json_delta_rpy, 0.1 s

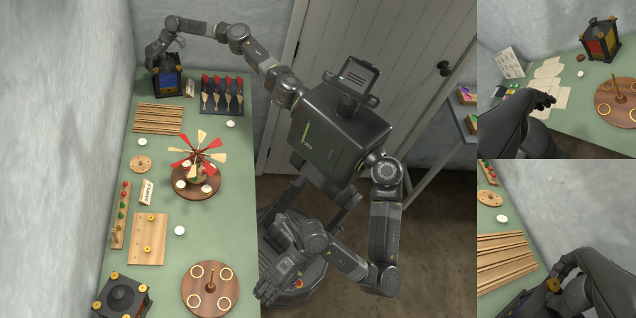R 159 -827 175, 1 0 -100, 99 -16 1, 21, tips 15 29 124, 24 65 126, 6 64 125, -10 40 66, -21 39 60. L 483 202 287, 0 0 -100, -100 0 0, 96, tips 15 12 123, 21 -106 124, 4 -106 125, -13 -107 122, -28 -104 102. Base. Camera 939 374 1521, -45 -37 -81, -74 67 10

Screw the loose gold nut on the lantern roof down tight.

{"right": {"position": {"x": 1.1, "y": -0.5, "z": 1.3}, "rotation": {"roll": 0.0, "pitch": -0.1, "yaw": 0.6}, "grip": 0.19, "thumb": {"thumb_x": 0.0, "thumb_y": -1.8, "thumb_z": 0.0}, "index": {"index_x": -0.9, "index_y": -4.0, "index_z": 0.2}}, "left": {"position": {"x": 0.5, "y": 0.1, "z": -0.2}}}
